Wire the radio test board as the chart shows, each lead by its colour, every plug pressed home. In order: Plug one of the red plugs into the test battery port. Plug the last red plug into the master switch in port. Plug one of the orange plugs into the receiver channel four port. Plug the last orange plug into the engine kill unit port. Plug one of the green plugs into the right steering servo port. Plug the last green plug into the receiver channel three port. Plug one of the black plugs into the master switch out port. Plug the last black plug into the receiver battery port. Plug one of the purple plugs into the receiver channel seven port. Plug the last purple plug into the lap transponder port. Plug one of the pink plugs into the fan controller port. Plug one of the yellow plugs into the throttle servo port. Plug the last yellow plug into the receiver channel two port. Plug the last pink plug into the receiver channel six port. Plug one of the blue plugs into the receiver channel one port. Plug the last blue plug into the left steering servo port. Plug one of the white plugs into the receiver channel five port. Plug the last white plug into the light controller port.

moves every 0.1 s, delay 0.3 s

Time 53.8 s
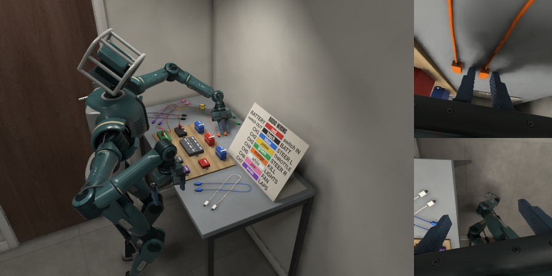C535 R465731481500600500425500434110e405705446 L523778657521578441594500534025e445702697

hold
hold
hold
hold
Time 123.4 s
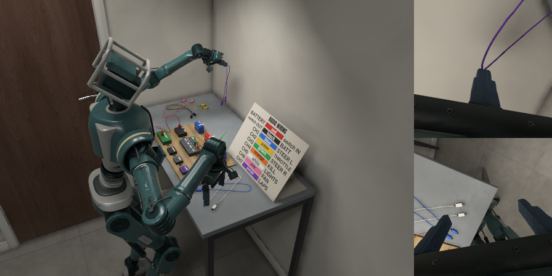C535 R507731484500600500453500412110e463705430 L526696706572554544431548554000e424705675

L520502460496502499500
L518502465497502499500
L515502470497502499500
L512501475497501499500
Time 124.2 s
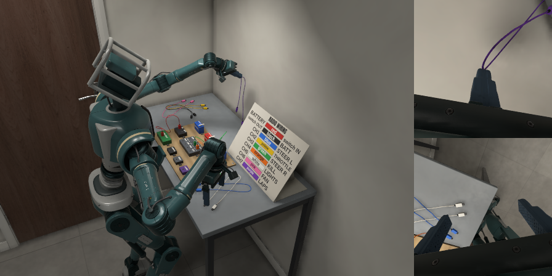C535 R507731484500600500453500412110e463705430 L543698673576556535435556551000e438704665

L496506498500500501500
L490512501500501503500
L480523506501502506500e485514511
L472533509502503509500
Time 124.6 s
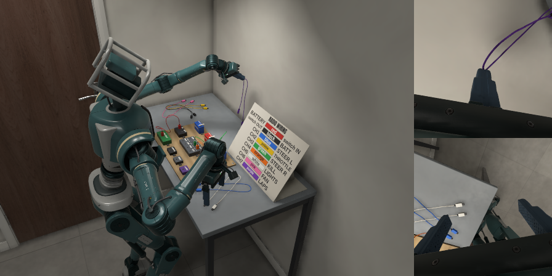C535 R507731484500600500453500412110e463705430 L545698669576555534436557552000e439705664

L467541513503503510500
L466545516503504511500
L466547520503504512500
L468546522503504512500
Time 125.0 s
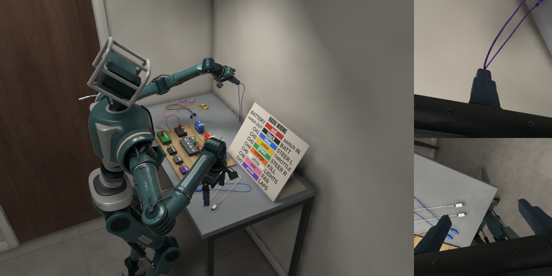C535 R507731484500600500453500412110e463705430 L536709672571562533432549555000e430711670

L469546523503504512500
L470546524503504512500
L472545526503504511500
L472546528503503511500
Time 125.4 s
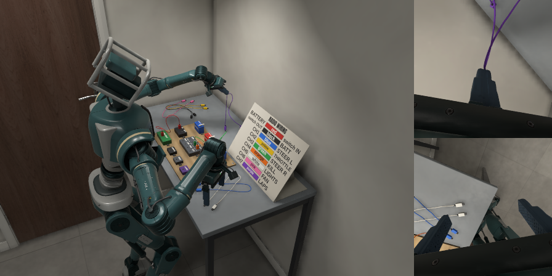C535 R507731484500600500453500412110e463705430 L521729681562572532428535561000e417717676

L472546529503503512500
L473546529503504512500
L475544529503504511500
L475544530503503511500
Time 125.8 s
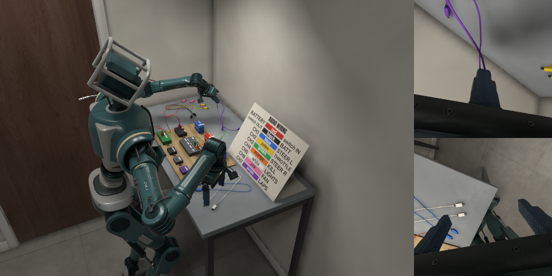C535 R507731484500600500453500412110e463705430 L509749692551580532427520566000e407720679

L479538527503503510500
L483531522502503508500
L488521515501502505500
L493512510501501503500
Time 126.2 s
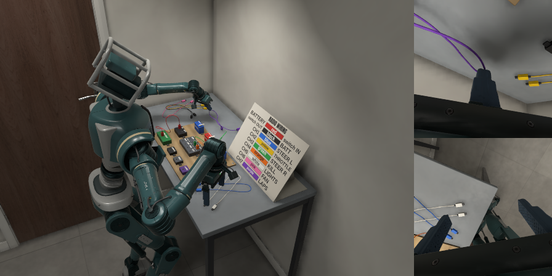C535 R507731484500600500453500412110e463705430 L498768704539586533429505570000e402722679

L497505504
hold
L500500500
hold
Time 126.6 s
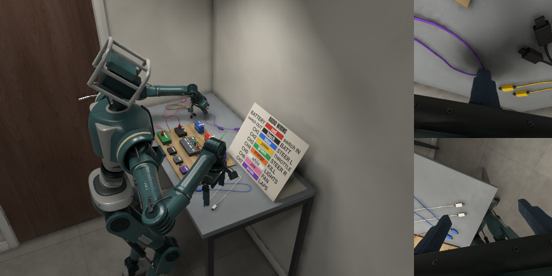C535 R507731484500600500453500412110e463705430 L494775710534588534431499572000e401723679

hold
hold
hold
hold
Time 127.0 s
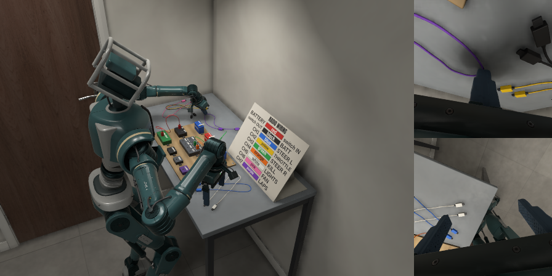C535 R507731484500600500453500412110e463705430 L494776710534588534431499572000e401723679

hold
hold
hold
hold
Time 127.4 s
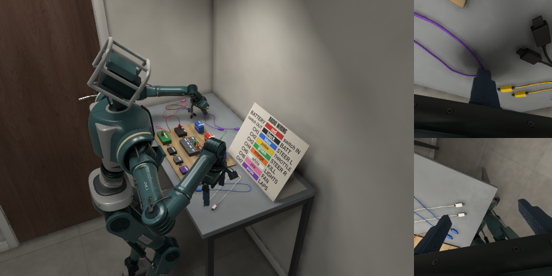C535 R507731484500600500453500412110e463705430 L494776710534588534431499572000e401723679

hold
hold
hold
hold
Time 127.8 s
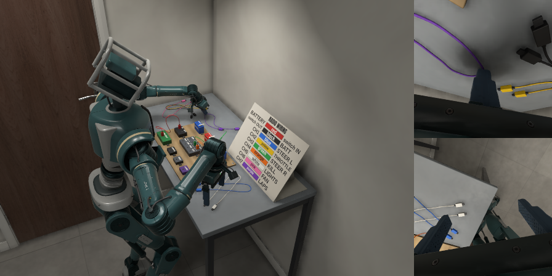C535 R507731484500600500453500412110e463705430 L494776710534588534431499572000e401723679

hold
hold
hold
hold
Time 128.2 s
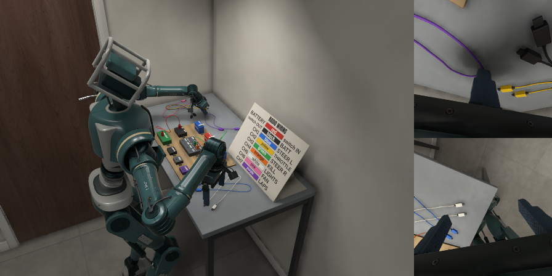C535 R507731484500600500453500412110e463705430 L494776710534588534431499572000e401723679

hold
hold
hold
hold
